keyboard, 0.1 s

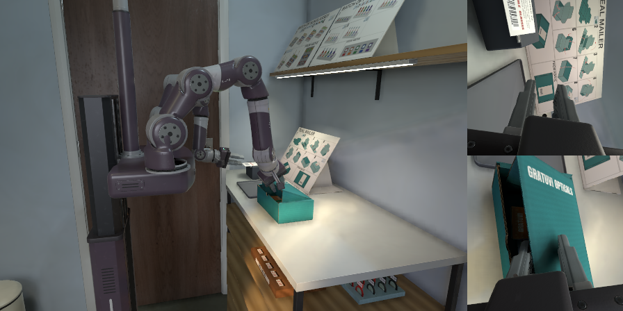R 170 365 1117, 31 70 64, 81 -55 21, 33. L 34 354 1496, 92 22 33, 30 -92 -23, 26. Base. Camera 1363, 0 22 98, 100 0 0

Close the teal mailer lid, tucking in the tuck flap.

R> a2 r2 s1 k1 j5 z11 L> a6 w24 k7 q2 l1
